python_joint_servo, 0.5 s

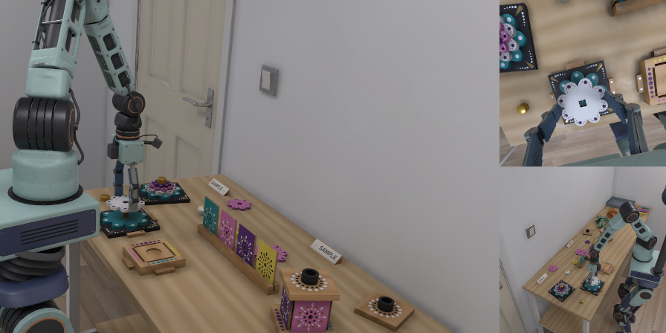R joints -55 34 -26 127 36 25 10, 348 203 75, 0 0 -100, -17 -99 0, 97. Torso joints 406. Base. Camera -448 -1085 723, 66 67 -33, 73 -67 10
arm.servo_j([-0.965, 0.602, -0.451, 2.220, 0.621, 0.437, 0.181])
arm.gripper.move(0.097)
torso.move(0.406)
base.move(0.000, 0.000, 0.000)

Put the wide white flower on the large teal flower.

arm.servo_j([-0.930, 0.618, -0.417, 2.220, 0.645, 0.411, 0.152])
arm.gripper.move(0.083)
